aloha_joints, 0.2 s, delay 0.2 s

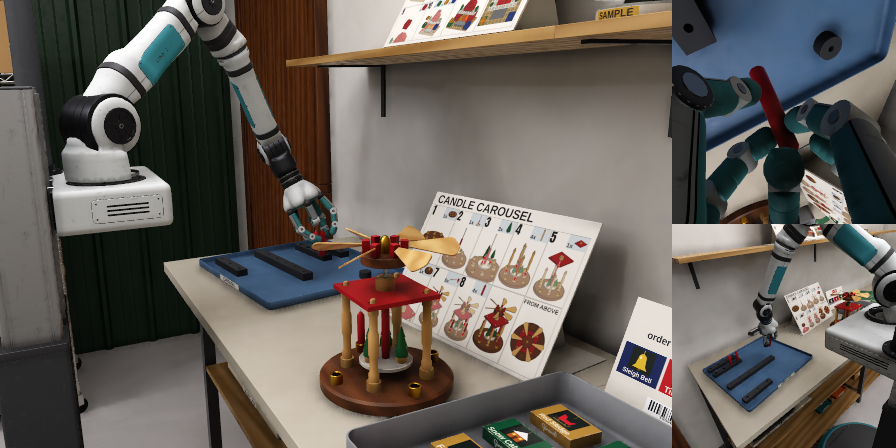R joints -30 40 110 -58 32 144, 577 171 130, 37 -31 -88, 37 -82 44, 43, tips 0 -39 147, 13 -3 146, 17 23 147, 13 -17 93, -13 -3 146. Torso joints 816. Base. Camera -14 -1262 506, 39 89 -22, 91 -41 -2
[-0.528, 0.707, 1.924, -1.005, 0.565, 2.511, 0.27, 0.000, -0.039, 0.147, 0.013, -0.003, 0.146, 0.017, 0.023, 0.147, 0.013, -0.017, 0.093, -0.013, -0.003, 0.146, 0.816, 0.000, 0.000, 0.000]

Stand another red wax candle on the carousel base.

[-0.344, 0.629, 2.041, -0.941, 0.588, 2.642, 0.27, 0.000, -0.039, 0.147, 0.007, -0.002, 0.143, 0.016, 0.023, 0.147, 0.012, -0.017, 0.094, -0.007, -0.002, 0.143, 0.816, 0.000, 0.000, 0.000]
